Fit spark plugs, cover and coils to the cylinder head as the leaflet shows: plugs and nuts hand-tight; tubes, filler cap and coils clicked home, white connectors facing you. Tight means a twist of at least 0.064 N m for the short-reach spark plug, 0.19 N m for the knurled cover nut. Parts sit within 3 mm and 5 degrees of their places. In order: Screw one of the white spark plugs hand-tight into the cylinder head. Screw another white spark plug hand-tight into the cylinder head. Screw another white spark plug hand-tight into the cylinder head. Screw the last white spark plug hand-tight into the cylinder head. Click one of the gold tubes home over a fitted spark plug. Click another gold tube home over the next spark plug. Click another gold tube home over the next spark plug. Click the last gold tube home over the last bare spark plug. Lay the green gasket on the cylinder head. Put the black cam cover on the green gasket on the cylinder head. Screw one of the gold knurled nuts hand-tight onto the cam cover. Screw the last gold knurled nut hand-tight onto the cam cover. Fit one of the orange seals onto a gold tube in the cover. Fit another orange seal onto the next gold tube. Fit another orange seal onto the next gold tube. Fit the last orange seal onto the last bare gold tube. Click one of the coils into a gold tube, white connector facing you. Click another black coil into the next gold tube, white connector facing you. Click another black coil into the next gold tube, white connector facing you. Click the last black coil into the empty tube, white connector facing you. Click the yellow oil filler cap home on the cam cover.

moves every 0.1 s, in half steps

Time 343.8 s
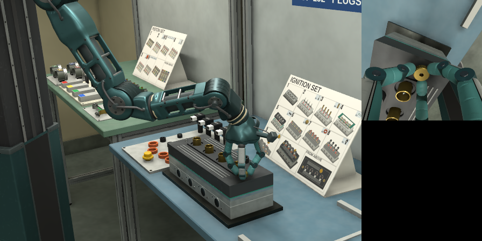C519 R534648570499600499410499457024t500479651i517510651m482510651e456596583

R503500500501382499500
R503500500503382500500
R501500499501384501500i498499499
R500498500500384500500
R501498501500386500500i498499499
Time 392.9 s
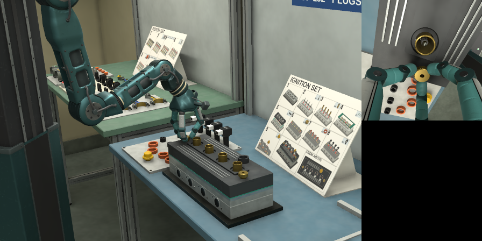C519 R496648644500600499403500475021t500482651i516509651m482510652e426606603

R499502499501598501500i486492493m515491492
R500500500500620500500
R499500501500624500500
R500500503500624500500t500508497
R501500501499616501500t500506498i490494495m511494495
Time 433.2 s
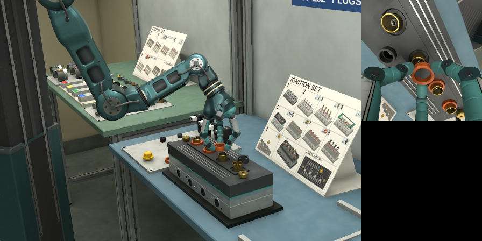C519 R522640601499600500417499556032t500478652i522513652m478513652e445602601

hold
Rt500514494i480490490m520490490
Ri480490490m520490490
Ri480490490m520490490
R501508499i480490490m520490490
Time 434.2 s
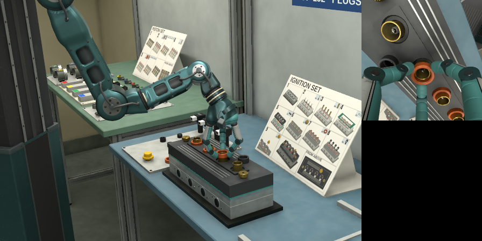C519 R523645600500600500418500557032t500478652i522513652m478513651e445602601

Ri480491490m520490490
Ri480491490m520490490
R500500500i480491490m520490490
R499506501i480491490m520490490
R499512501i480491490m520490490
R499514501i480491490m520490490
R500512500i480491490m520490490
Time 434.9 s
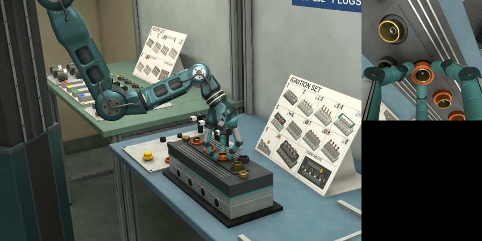C519 R523647600500600500418500557032t500478652i522513652m478513651e444602601

Ri480491490m520490490
Ri480491490m520490490
Ri480491490m520490490
Ri480491490m520490490
Rt500511495i484493493m516493493
Rt500504499i494498498m505497498
R500498500t500499500i501500500m499500500
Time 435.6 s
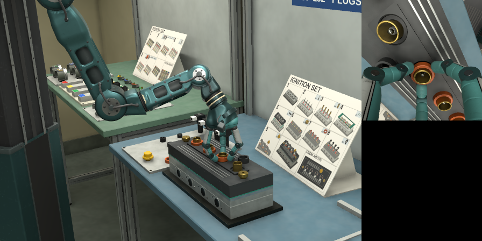C519 R523647600500600500418500557034t500477652i522513652m477513652e444602601

R500496500t500499500
Rt500498500i501501500m499501500
Rt500498500i502501500m498501500
Rt500496500i503502500m497502500
hold
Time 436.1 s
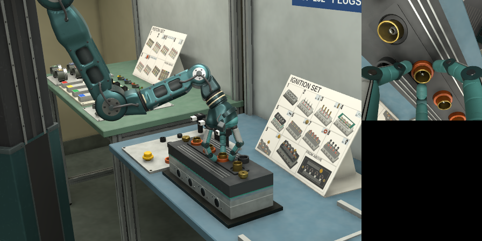C519 R523647600500600500418500557042t500473652i526515652m474515652e444602601

Rt500496500m499501500
R500496500
R499478501t500498500
R496460507500502500500t500497500i502501500m498501500
R480452536499504499500t500496500i503502500m497502500
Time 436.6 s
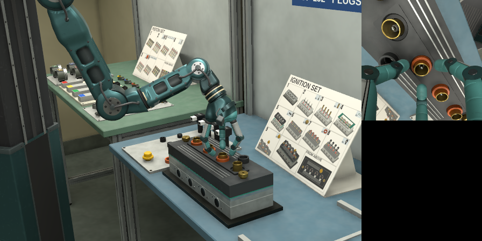C519 R522641601500600500419501558047t500468652i527516652m473516652e445602601

R461458568497508497500
R445476594499508499500
R437492606500506500500
R436500607501504499500
R436500607501504499500
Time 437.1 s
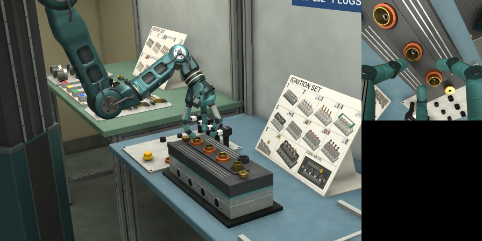C519 R508637626503600499422503562052t500466652i530517652m470517652e439603608

R436502607501504499500
R437504606503506497500
R434510606503506497500
R434518603503506497500
R435542590501508499500
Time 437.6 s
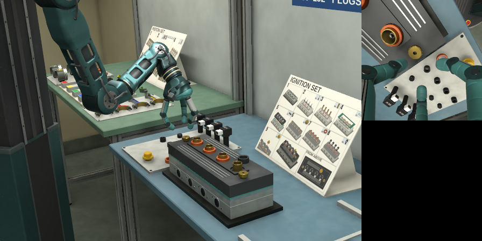C519 R491640654507600499425506566052t500466652i530517652m470517652e434603616

R440570570502512504500
R449590549502516507500
R462596533502518510500
R475580518503516508500
R488556510503512506500
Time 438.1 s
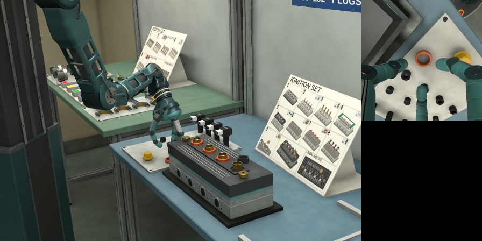C519 R481661664501600499435501576052t500466652i530517652m470517652e433602622

R494528503
hold
R499500499501500501500
hold
hold
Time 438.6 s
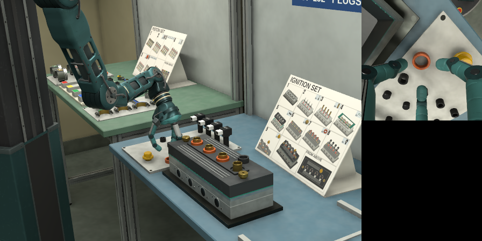C519 R480663664500600500436500577052t500466652i530517652m470517652e433601622

R503524500
R503546500t500503500i498499500m501499500
R501554499t500505500i496498500m503498500
R500546500t500505500
R500528500t500505500i496498500m503498500
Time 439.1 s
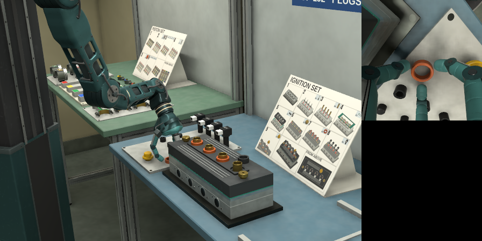C519 R481674664500600500436500577044t500471652i526515652m473516652e434601623

Rt500505500i496498500m503498500
Rt500505500i496498500m503498500
R499500499t500505500i496498500m503498500
Rt500502500i496498500m503498500
Rt500499500i501500500m503498501
R500496500t500505498i495497498m504498499
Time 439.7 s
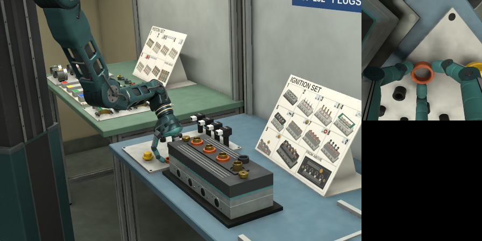C519 R480674664500600500436500577036t500475653i523513653m476514653e434601624

R501476499499498499500t500512495i487492494m511493495
R503450497499496499500t500513495i484491493m513492493
R508416491500490497500
R516392482498486496500t500513495i484490492m514492493
R530384465497484494500t500514494i482489491m516491492
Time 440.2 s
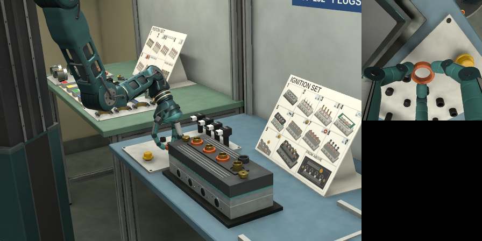C519 R482659662502600500432502573033t500477652i522513652m478513652e432602620

R542390449498484496500t500516493i480488489m518489491
R555414429499486499500
R565438410497486500500
R571462397497486503500t500515493i480488490
R572482390499488504500
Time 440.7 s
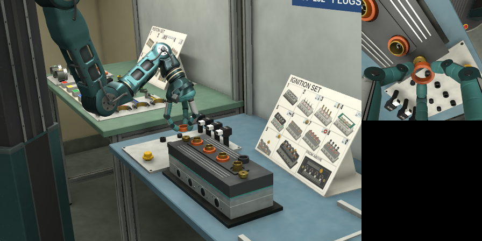C519 R496638643503600499423503563032t500478652i522513652m478513652e435603613

R571494386500490503500
R570498387499490501500
R570500387499490501500
R570500387500488500500
R570500387500488500500
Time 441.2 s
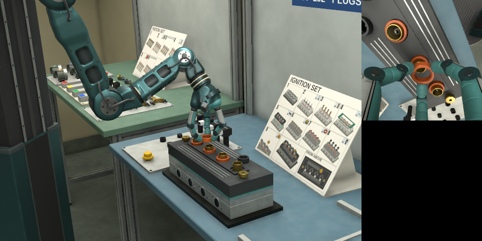C519 R514637613500600500417500555032t500478652i522513652m478513652e441603604

R570502387499488499500
R568504389499488499500
R563508394499488499500
R547512418501490499500
R532514445501490499500
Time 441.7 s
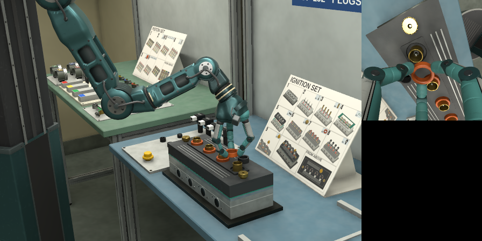C519 R530639586499600500411499546032t500478652i522513652m478513652e451600596

R516510474
Rt500513494i482489491m517491492
Rt500510496i486492494m513493494
Rm513493494
Rm513493494
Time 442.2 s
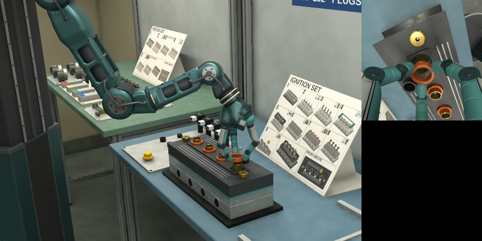C519 R531640582500600500410500544033t500477652i522513652m478513652e452599594

Rm513493494
R501504499
R504512498497500500500
R504518498
R503518500
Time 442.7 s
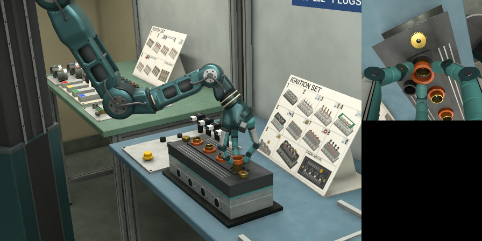C519 R532643582500600499410500544033t500477652i522513652m478513652e452599594

R500514500
R499508499t500511496i485491493m514493494
Rt500513495i483489492m516492493
Rt500515494i481488491m518491492
Rt500511496i486491494m513494495
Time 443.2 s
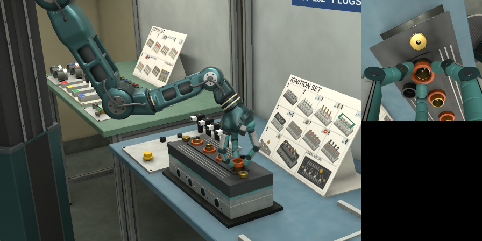C519 R532644582500600499410500544032t500478652i522513652m478513651e452599594

Rt500510496
R500500500
R500508500i486491493m513493494
R500514500
R500516500
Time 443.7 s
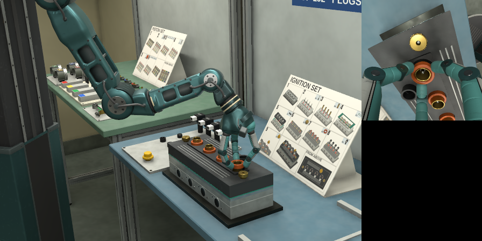C519 R532646582500600499410500544033t500477652i522513652m478513651e451600594

R500514500
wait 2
Rm513494495
Rm513494495
Rt500508497i489493495m510495496
R500500500t500503499i496498499m504498499
R500498500t500499500i501500500m499500500
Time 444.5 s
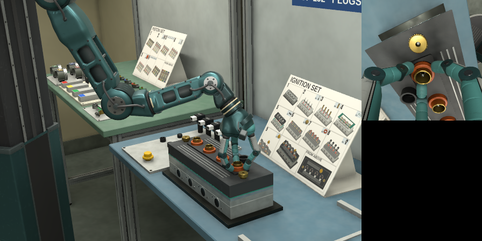C519 R532647582500600499410501544033t500477652i522513652m477513652e451600595

Rt500499500
R500498500t500498500i501501500m499501500
Rt500498500i502501500m498501500
Rt500494500i504502500m496502500
Rm496502500
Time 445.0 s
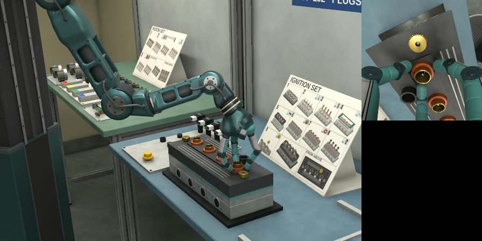C519 R532647582500600499410500544043t500471653i526515653m474515652e451600595

Rt500496500i502501500m498501500
R500496500
R500480500
R500462497500506500500t500498500i502501500m499501501
R499458486501526499500
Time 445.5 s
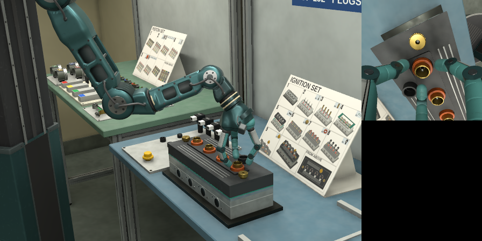C519 R532642582500600499412501547048t500468653i528516653m472516653e452599595

R496468472503546500500t500498500
R493476452501558501500
R488484437501560501500
R485492426500560500500
R484496420499560501500
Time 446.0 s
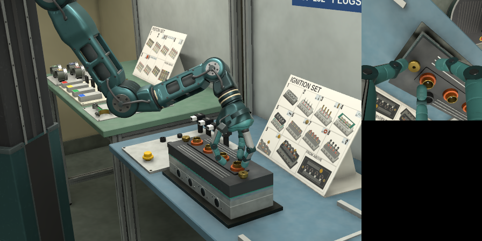C519 R529637567500600501447500585050t500467653i529517653m471517653e456597591

R484498417499560501500
R484500417499560501500
R483500416499560501500
R483500416499560501500
R481500417499560501500
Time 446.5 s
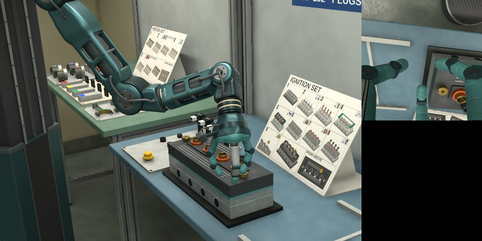C519 R524637545500600500498500600050t500467653i529517653m471517653e462593583

R482500420500560500500
R483500427499558499500
R485500437497556500500
R491500456499544501500
R493498475500532500500
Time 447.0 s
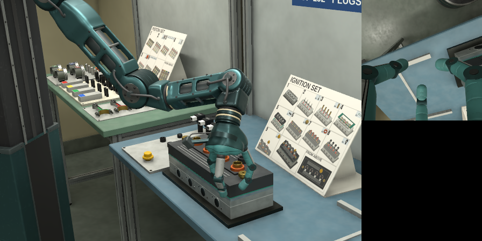C519 R520637530500600500544500590050t500467653i529517653m471517653e468586573

R498500490500516500500
R499500499
hold
hold
hold
B500500504
